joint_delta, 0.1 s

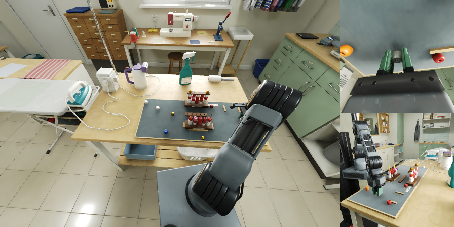R joints 48 42 89 0 49 -125, 406 -380 43, 0 0 -100, 97 -22 0, 22. Torso joints 510. Base. Camera 16 153 672, 63 -10 -77, -16 -99 0

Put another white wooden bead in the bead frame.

R478428539499533522478 B500500500
